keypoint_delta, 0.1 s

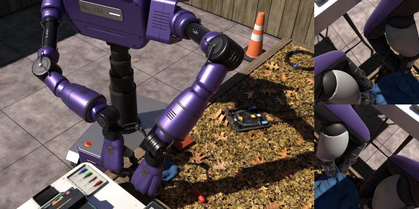R -120 1470 1302, 45 81 38, -35 55 -75, 0, tips 26 70 218, 42 89 220, 11 90 220, -18 75 98, -39 73 89. L -18 1470 1212, 34 82 46, 66 -55 51, 0, tips 26 -71 218, 42 -90 220, 12 -90 220, -17 -75 98, -39 -73 89. Camera 2066, 0 63 77, 100 0 0

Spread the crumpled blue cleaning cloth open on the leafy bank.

R498503498500500500496505493t502518493i497491496m499490495r500500500l501499500 L496504498502500497496505492t502480494i497510497m499510495r500500499l501500500
